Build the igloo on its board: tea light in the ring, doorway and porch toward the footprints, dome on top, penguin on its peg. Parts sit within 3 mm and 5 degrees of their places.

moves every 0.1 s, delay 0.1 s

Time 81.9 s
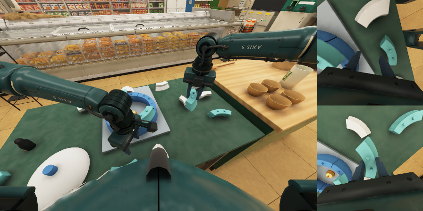C546 R541582343499600499594500465033e600517298 L477601296500600501465501406055e404529300 E500546

hold
hold
B500498506
B500493517
B500488530
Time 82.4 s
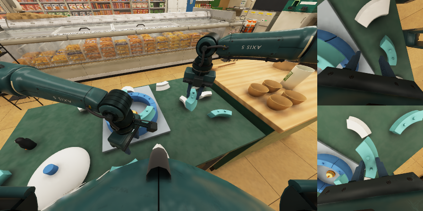C546 R541582344499600500594501465033e600517297 L477601296500600501465501406055e404529301 E500546

L501500500 B501484542
B501480552
B502476561
B502474568
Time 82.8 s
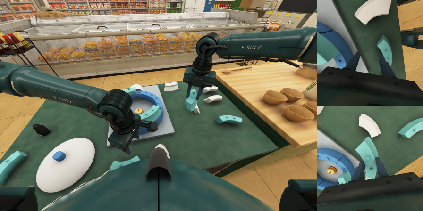C546 R541582343499600499594500465033e600517296 L477601296500600501465501406055e404529303 E500546

B502472573
B502471576
B502471577
B502472576
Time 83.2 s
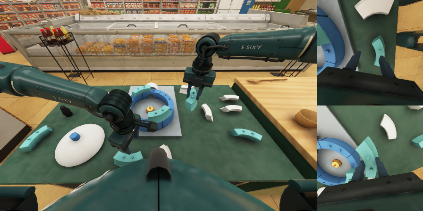C546 R541582344499600499594500465033e600517295 L477601296500600501465501406055e405529303 E500546

B502472573
B502474568
B502477560
B501481551
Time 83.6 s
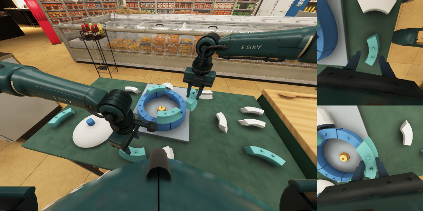C546 R540582344499600499594500465033e600517296 L477601296500600501465501406055e404529303 E500546

B501485540
B500489529
B500493517
hold
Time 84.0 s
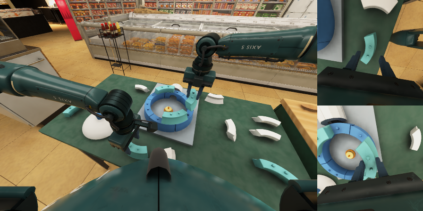C546 R540583343499600499594500465033e600517297 L477601296500600501465501406055e404529301 E500546

hold
hold
hold
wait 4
R500502500
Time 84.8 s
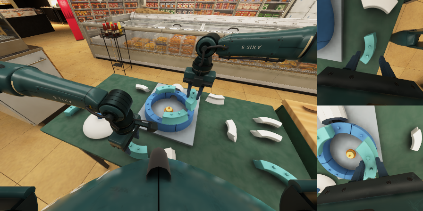C546 R541582343499600500594501465033e600517298 L477601296500600501465501406055e404529301 E500546

R500506499501500500500
R500513498
R500518498501499500500 L500501500
R499519499 L500504501
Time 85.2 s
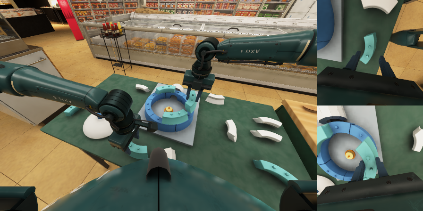C546 R541587343499600500594501465033e600518298 L477601296500600501465501406055e404529301 E500546

R498516499 L501509501
R498512499 L501518502
R499509500 L501525502
R500507500 L500523501500500499500
